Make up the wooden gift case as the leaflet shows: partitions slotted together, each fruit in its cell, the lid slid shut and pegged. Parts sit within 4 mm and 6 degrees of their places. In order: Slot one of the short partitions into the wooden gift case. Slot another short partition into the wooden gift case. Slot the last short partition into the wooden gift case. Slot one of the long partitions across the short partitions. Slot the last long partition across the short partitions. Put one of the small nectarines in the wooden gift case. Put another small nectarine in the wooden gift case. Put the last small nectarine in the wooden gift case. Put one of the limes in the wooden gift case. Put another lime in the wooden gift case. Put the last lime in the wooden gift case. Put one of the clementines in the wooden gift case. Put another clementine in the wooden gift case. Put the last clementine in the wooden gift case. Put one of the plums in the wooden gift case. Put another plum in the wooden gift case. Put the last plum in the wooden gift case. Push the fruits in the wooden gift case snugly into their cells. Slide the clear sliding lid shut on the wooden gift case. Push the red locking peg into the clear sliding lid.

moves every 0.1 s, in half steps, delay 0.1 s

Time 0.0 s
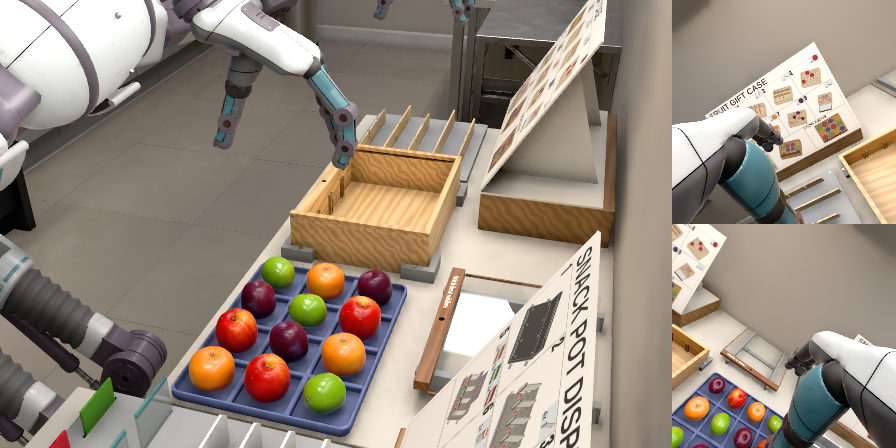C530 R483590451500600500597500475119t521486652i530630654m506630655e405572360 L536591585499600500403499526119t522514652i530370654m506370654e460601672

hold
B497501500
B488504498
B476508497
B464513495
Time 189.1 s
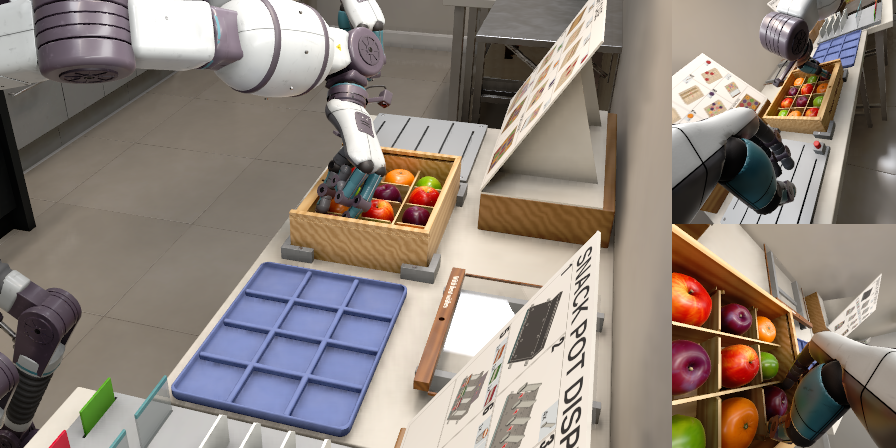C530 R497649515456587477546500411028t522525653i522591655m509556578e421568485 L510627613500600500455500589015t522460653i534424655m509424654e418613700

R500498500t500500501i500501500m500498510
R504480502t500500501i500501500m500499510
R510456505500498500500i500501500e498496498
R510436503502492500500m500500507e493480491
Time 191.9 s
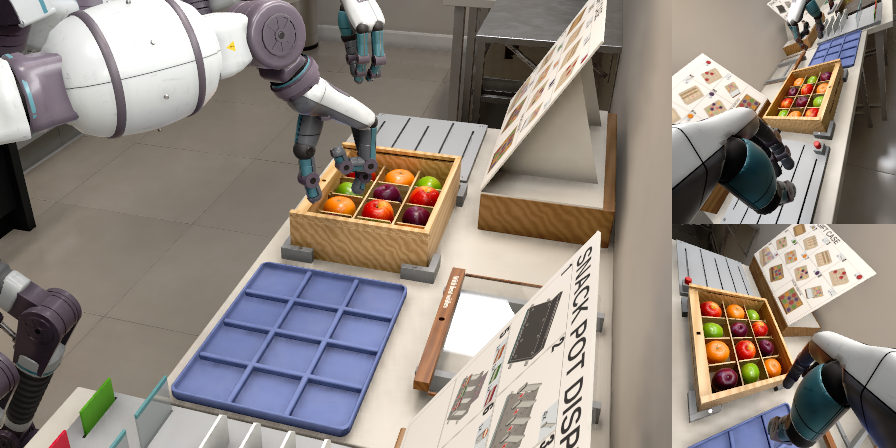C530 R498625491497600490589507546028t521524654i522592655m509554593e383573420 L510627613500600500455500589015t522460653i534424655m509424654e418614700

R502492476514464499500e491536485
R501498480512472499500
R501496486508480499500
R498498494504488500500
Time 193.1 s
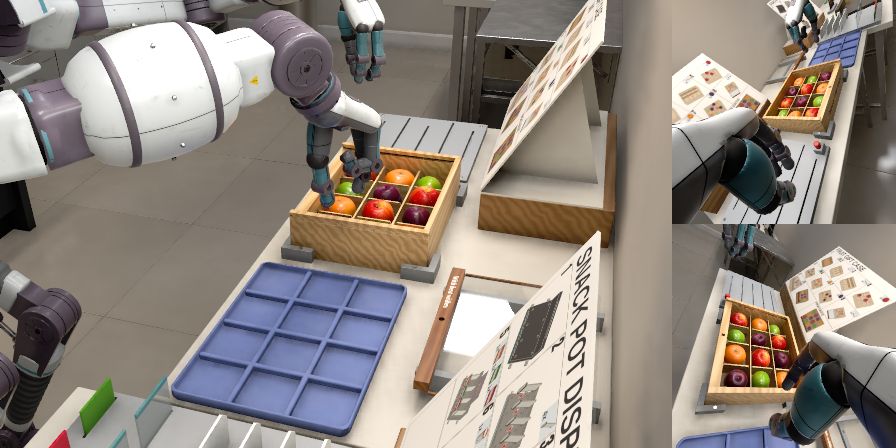C530 R501628494496600498573504568019t522531653i522587655m509554593e386582420 L510627613500600500455500589015t522460653i534424655m509424654e418614700

R531538578491500507500t500506500e556496560
R527544572493500508500t500501499i500497499e552504558
R522546560494500506500t500499500i500499500e545506551
R514542537t499502500i500497500
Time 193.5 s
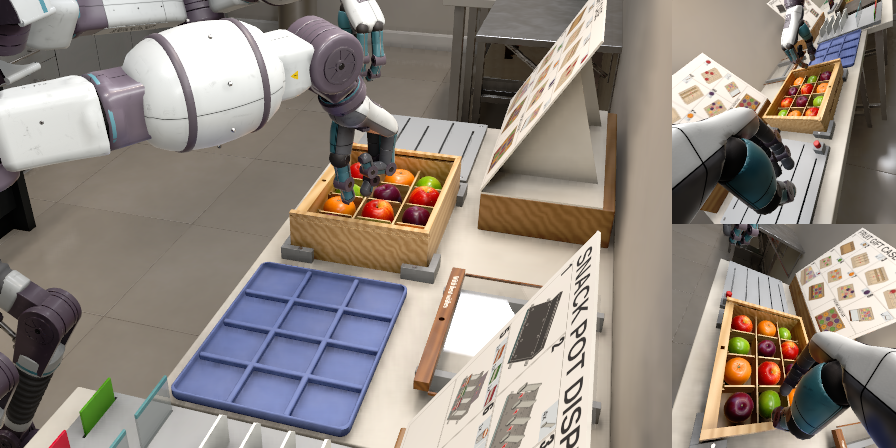C530 R507637510490599492573513567008t522538653i523578654m509554593e398582433 L510627613500600500455500589015t522460653i534424655m509424654e418613700

R505532516498500500500t500502501i500498501
R498520502t500501500i500499500
Rt501504499i501496499m500500499
Rt500501500i500498500m500501500
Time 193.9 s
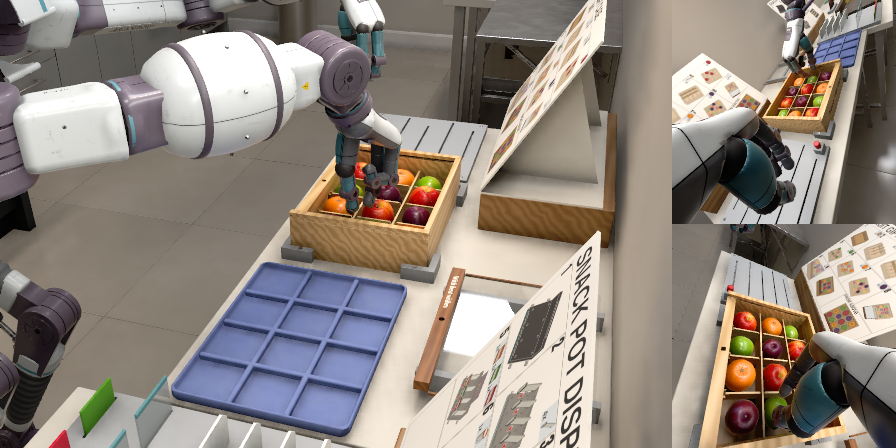C530 R508642513489599490573514567005t521539653i524576655m509554593e402584437 L510627613500600500455500589015t522460653i534424655m509424654e418613700

Rt500502500i500498500
R500502500t500505499i500495499m500500498
R496518500t500500501i500501500m500500501
R492532501t500499500
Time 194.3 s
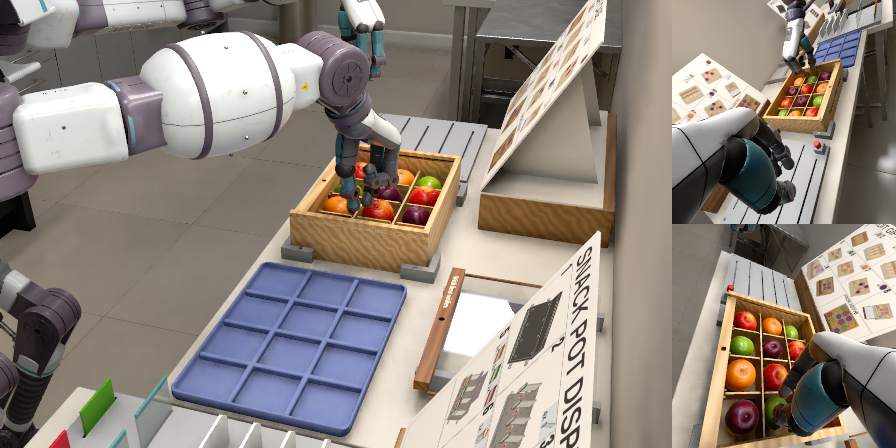C530 R508643513490599490573514567000t522543652i524572654m509554591e401584437 L510627613500600500455500589015t522460653i534424655m509424654e417613700

R494534500500502500500
R498524496t500499500
R498512494
R500496494e498492498
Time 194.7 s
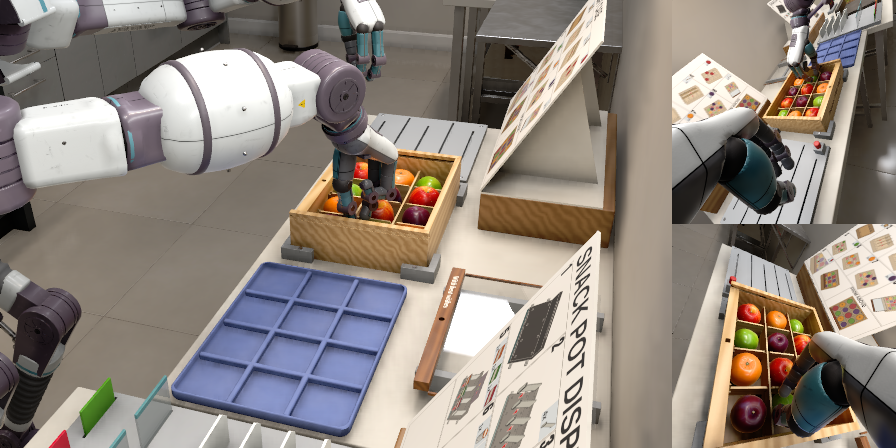C530 R507649513490599490573514567003t521541653i524575655m509555593e401587436 L510627613500600500455500589015t522460653i534424655m509424654e418613700

R500476496e498480500
R502458504502500500500
R497446522510500499500
R491448543518500497500
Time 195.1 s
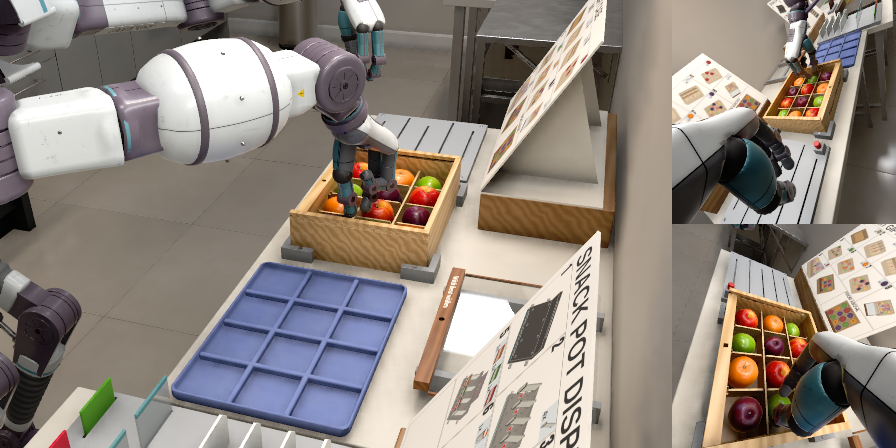C530 R507643513490599492573513567003t521541653i524575655m509555593e401585436 L510627613500600500455500589015t522460653i534424655m509424654e418613700

R484466559528500498500
R481490571534498496500e495536488
R479508573536498496500e489546483
R479514569534500496500
